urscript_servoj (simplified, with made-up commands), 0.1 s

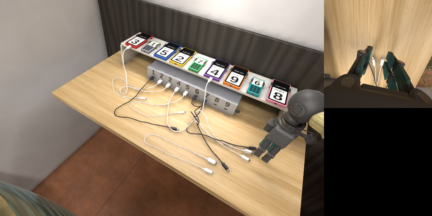R joints 120 89 53 122 87 83 -24, 534 -512 872, 0 0 -100, -84 55 0, 40. Torso joints 613. Camera 146 -172 1427, 68 7 -73, 17 -98 6
servoj([2.0900, 1.5532, 0.9217, 2.1288, 1.5109, 1.4543, -0.4136])
rq_move(165)
set_torso([0.613])

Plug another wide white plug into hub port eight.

servoj([2.0942, 1.5456, 0.9245, 2.1319, 1.5183, 1.4583, -0.4482])
